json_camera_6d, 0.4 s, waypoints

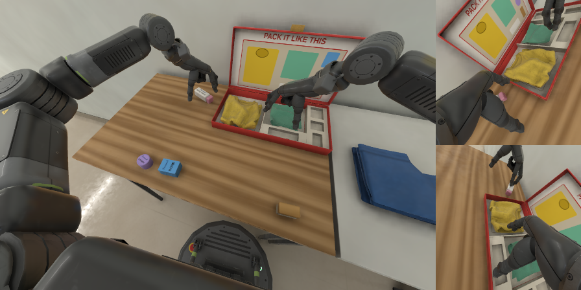R 200 -92 461, -2 63 78, -60 -63 49, 96, tips 15 -9 124, 24 101 126, 6 103 126, -10 40 66, -21 39 59. L -55 -196 544, 3 65 76, -81 46 -37, 96, tips 15 10 123, 24 -100 126, 6 -104 125, -10 -40 66, -21 -39 59. Base. Camera 456, -4 -56 -83
{"right": {"position": [0.200, -0.092, 0.461], "rotation": [-0.797, 0.460, -0.392, -0.604, -0.626, 0.494], "gripper": 0.096, "thumb": [0.015, -0.009, 0.124], "index": [0.024, 0.101, 0.126], "middle": [0.006, 0.103, 0.126], "ring": [-0.010, 0.040, 0.066], "little": [-0.021, 0.039, 0.059]}, "left": {"position": [-0.055, -0.196, 0.544], "rotation": [0.590, 0.600, -0.540, -0.807, 0.460, -0.370], "gripper": 0.096, "thumb": [0.015, 0.010, 0.123], "index": [0.024, -0.100, 0.126], "middle": [0.006, -0.104, 0.125], "ring": [-0.010, -0.040, 0.066], "little": [-0.021, -0.039, 0.059]}, "base": [0.000, 0.000, 0.000]}

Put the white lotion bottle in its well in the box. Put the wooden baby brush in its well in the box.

{"right": {"position": [0.205, -0.067, 0.444], "rotation": [-0.612, 0.632, -0.475, -0.791, -0.481, 0.379], "gripper": 0.088, "thumb": [0.015, 0.000, 0.126], "index": [0.023, 0.101, 0.126], "middle": [0.006, 0.099, 0.126], "ring": [-0.010, 0.040, 0.066], "little": [-0.021, 0.040, 0.058]}, "left": {"position": [-0.059, -0.209, 0.553], "rotation": [0.614, 0.597, -0.517, -0.789, 0.488, -0.373], "gripper": 0.093, "thumb": [0.015, 0.007, 0.125], "index": [0.023, -0.101, 0.125], "middle": [0.006, -0.101, 0.125], "ring": [-0.010, -0.040, 0.066], "little": [-0.021, -0.039, 0.059]}, "base": [-0.001, 0.000, 0.000]}
